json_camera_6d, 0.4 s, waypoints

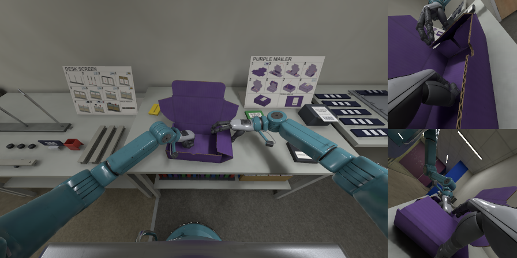R 134 31 603, -57 49 66, -82 -43 -39, 96, tips 15 -17 120, 21 105 125, 4 106 125. L -33 85 669, -3 57 82, -80 48 -36, 0, tips 34 -65 101, 21 -42 64, 5 -40 64. Base. Head 0 50. Camera 560, 0 -64 -76
{"right": {"position": [0.134, 0.031, 0.603], "rotation": [-0.092, 0.763, -0.640, -0.815, -0.426, -0.392], "gripper": 0.096, "thumb": [0.015, -0.017, 0.120], "index": [0.021, 0.105, 0.125], "middle": [0.004, 0.106, 0.125]}, "left": {"position": [-0.033, 0.085, 0.669], "rotation": [0.597, 0.671, -0.440, -0.802, 0.479, -0.357], "gripper": 0.000, "thumb": [0.034, -0.065, 0.101], "index": [0.021, -0.042, 0.064], "middle": [0.005, -0.040, 0.064]}, "base": [0.000, 0.000, 0.000], "head": [0.001, 0.872]}

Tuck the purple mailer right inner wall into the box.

{"right": {"position": [0.130, 0.026, 0.600], "rotation": [-0.091, 0.761, -0.642, -0.800, -0.440, -0.408], "gripper": 0.083, "thumb": [0.015, -0.011, 0.123], "index": [0.021, 0.083, 0.125], "middle": [0.004, 0.088, 0.125]}, "left": {"position": [-0.039, 0.099, 0.680], "rotation": [0.589, 0.678, -0.440, -0.806, 0.454, -0.380], "gripper": 0.000, "thumb": [0.035, -0.047, 0.115], "index": [0.021, -0.042, 0.064], "middle": [0.005, -0.040, 0.064]}, "base": [0.001, 0.000, 0.000], "head": [0.004, 0.873]}
